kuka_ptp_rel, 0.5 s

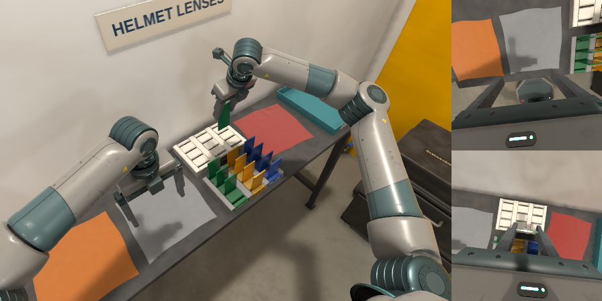R joints 107 43 -84 88 -94 93 -136, 727 -303 226, 36 -1 -93, 0 -100 1, 50. L joints 109 20 -87 94 -72 98 -104, 577 41 188, 0 0 -100, 0 -100 0, 128. Torso joints 564. Base. Camera 195 137 829, 50 -42 -76, -64 -77 1

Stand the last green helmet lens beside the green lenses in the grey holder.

R: PTP_REL {A1 1.52, A2 2.49, A3 2.01, A4 17.69, A5 3.46, A6 3.03, A7 15.38}
R: GRIP(46.5)
L: PTP_REL {A1 -0.01, A2 -0.01, A3 -0.01, A4 -0.06, A5 0.00, A6 0.01, A7 -0.04}
